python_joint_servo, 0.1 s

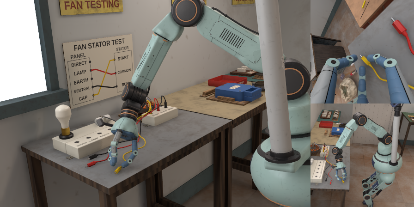R joints -25 41 101 61 47 43, 371 375 33, -26 63 -73, 27 -68 -68, 29, tips 0 -22 147, 19 11 147, -20 11 147. Torso joints 259. Base. Camera -407 1021 517, 65 -71 -28, -74 -67 -5
arm.servo_j([-0.431, 0.721, 1.763, 1.059, 0.817, 0.746])
arm.gripper.move(0.029)
arm.move_thumb(0.000, -0.022, 0.147)
arm.move_index(0.019, 0.011, 0.147)
arm.move_middle(-0.020, 0.011, 0.147)
torso.move(0.259)
base.move(0.000, 0.000, 0.000)

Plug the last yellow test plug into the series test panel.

arm.servo_j([-0.435, 0.749, 1.759, 1.084, 0.802, 0.717])
arm.gripper.move(0.028)
arm.move_thumb(0.000, -0.023, 0.147)
arm.move_middle(-0.019, 0.011, 0.147)
